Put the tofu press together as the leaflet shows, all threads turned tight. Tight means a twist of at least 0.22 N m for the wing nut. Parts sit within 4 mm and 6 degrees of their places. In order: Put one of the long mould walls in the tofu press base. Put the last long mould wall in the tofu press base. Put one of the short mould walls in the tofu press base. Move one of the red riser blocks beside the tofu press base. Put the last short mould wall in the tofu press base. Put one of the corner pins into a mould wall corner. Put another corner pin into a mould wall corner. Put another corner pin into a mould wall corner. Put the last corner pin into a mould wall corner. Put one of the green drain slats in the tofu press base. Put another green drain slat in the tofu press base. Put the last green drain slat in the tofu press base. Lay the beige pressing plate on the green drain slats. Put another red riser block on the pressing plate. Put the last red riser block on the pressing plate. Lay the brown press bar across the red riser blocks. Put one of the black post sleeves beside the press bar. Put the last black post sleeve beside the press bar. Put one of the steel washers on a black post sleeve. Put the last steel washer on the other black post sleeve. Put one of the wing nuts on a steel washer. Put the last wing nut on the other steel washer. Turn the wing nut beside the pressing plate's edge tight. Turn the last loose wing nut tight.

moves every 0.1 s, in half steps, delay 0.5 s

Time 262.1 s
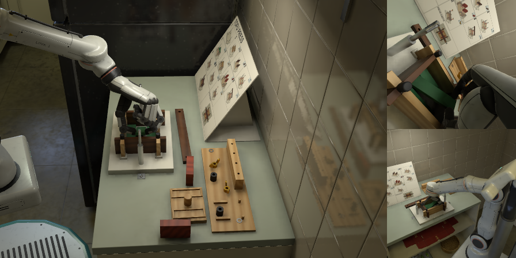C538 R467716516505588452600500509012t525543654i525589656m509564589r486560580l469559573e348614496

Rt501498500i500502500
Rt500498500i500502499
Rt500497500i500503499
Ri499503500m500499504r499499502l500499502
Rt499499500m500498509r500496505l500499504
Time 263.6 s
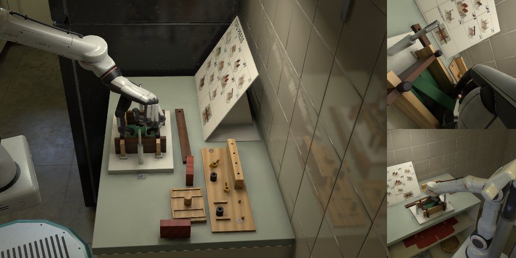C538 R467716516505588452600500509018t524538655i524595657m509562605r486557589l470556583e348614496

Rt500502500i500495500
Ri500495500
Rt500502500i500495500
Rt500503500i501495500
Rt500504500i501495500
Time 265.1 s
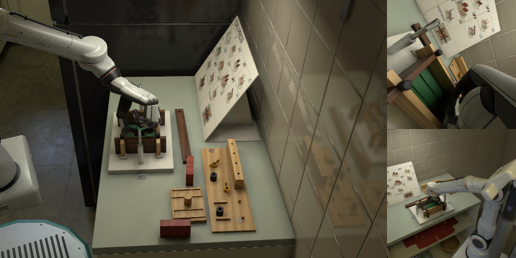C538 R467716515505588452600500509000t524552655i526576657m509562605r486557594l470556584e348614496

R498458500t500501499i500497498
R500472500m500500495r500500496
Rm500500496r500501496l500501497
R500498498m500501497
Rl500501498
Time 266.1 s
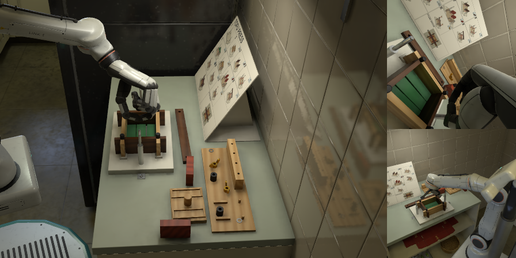C538 R467702515505588452600500509000t524556654i527574657m509562597r486558587l470557579e343615493

Rt497446510i508549505m501587562r500499507l500499505
Rt498463499i507530497m502574529r500499504l500499505
Rt498484497i506512498m501536504r500500503
Ri503505498m501512499
hold
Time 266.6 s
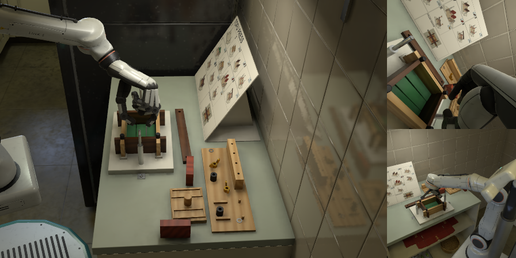C538 R467702515505588452600500509028t524534672i524606678m506561631r486558587l470557579e343615493

hold
Ri500499501
R510500492502506500500t500505501i500490501m500494500
R530504480506516500500t500511501i500484501m500488500
R554508466510528498500t500512501m500488500
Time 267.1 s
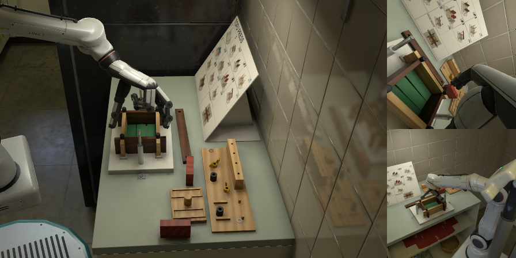C538 R467702515505588452600500509136t521484675i534647677m509648678r486557593l469556584e343615493

R576510452512540498500t500513500i500490500m500488500
R588510443514546496500t500512500i500488500m500488500
R594512439514550494500t500512500i500488500m500488500
R590512437514550492500t500513500i500488500m500488500
R584512433512552488500t500512500i500488500m500488500
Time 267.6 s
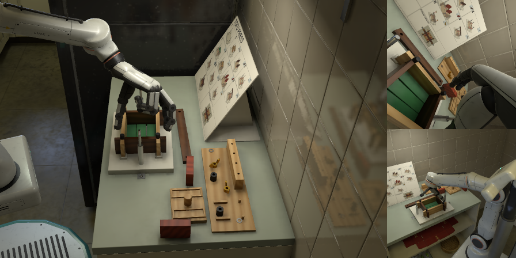C538 R472703512501589455600499501123t522493677i534634678m509640678r486557594l469556584e346614495

R570512430512554486500t500511500i500488500m500488500
R556512430510554486500t500510500i500488500m500488500
R538512428508554484500t500510500i500488500m500488500
R522512426508554484500t500509500i500488500m500488500
R508512426508554482500t500509500i500495500m500488500
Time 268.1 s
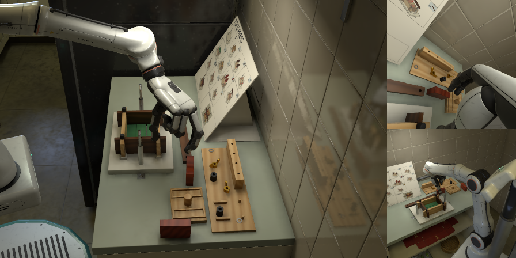C538 R495707498486595471590500457085t522513677i534617678m509621678r486557594l469556584e371617502

R496514428504556482500t500510500i500495500m500495500
R488514430502554484500t500509500m500495500
R488514430502552484500t500504499i499495499m500497499r499500499
R488514442500542486500t499500500i500499500m500498500r499500500
R490518462498530490500t500502500i500499500m500499500
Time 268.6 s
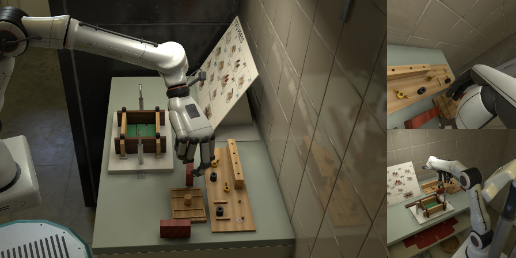C538 R507711479488599490556498417049t522528677i534597678m509601678r486557594l469556584e390624501

R494516482498516496500t500510498i500496499m500496499r500501498l501500498
R496506494t500501500i500501500m500499500r500500501l501500500
Rt500499500m500501500r500500501
Rm500502501
R498498500l500500501
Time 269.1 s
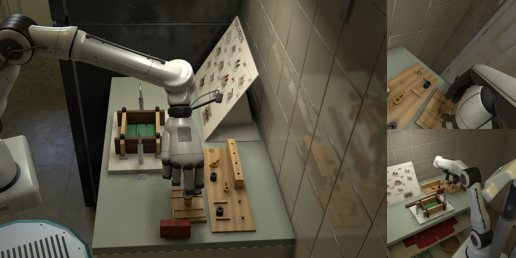C538 R506716461501600496511496401035t521537676i534593678m509595678r486557593l469556584e396627496

hold
hold
hold
Rt500499501
R496498502
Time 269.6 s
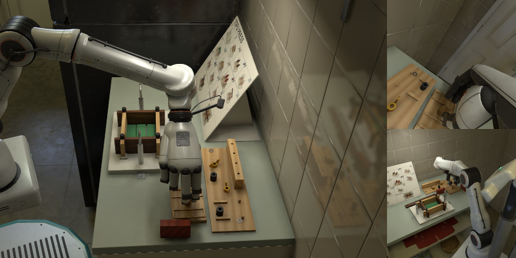C538 R506717460501600496509496400033t522539676i534594678m509594678r486557594l470556584e397628496

hold
hold
R498496500
hold
R498500500
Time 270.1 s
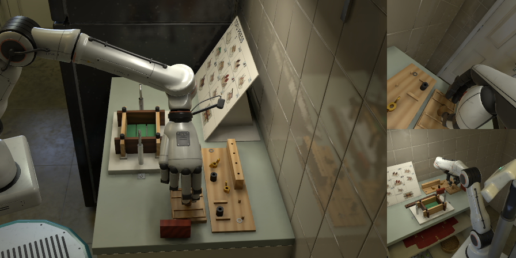C538 R506717461501600496509496400034t521539677i534594678m509594678r486557594l470556585e397628496

R496512500500502498500
R496524500
R496530500
R498528500
R498524500
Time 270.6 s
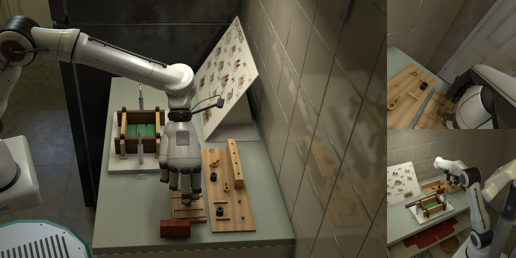C538 R506717461501600496509496400034t521538677i534594678m509594678r486557594l470556585e397628496

R498514500
R498504500
hold
hold
Rt500506500i500495500m500495500
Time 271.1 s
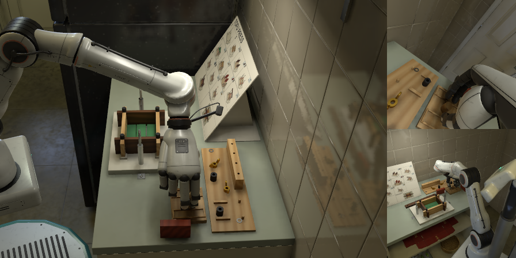C538 R505724461501600496508496400034t521538677i534594678m509594678r486557594l470556585e398629496

hold
Rt500506500i500495500m500495500
Rt500505500i500495500m500495500
Rt500506500i500495500m500495500
Rt500506500i500495500m500495500
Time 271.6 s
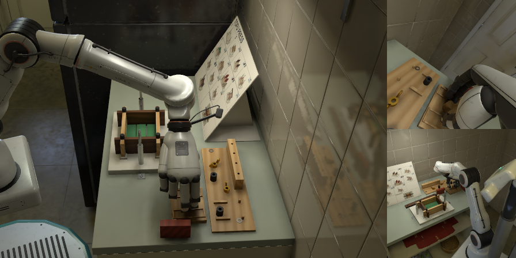C538 R505725461502600496508496400034t521539677i534594678m509594678r486557594l470556585e399629496

Rt500501500i500499500m500498500
Rt501509497i499496498m500497498r500500499l501500499
Rt501516495i498493498m500494497r500500496l501500496
Rt502521493i498491497m500492496
Ri498490497r500500496l501501496
